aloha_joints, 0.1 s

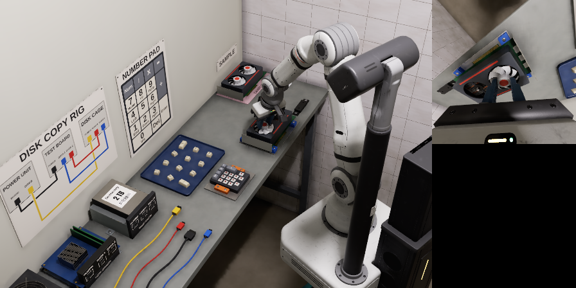R joints 8 15 127 -7 20 7, 520 -74 79, 30 -8 -95, 17 99 -3, 28. Torso joints 417. Base. Camera -601 993 1328, 60 -46 -66, -63 -77 -4
[0.141, 0.268, 2.220, -0.120, 0.343, 0.128, 0.25, 0.417, 0.000, 0.000, 0.000]

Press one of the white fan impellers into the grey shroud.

[0.155, 0.278, 2.210, -0.039, 0.358, 0.076, 0.16, 0.417, 0.000, 0.000, 0.000]
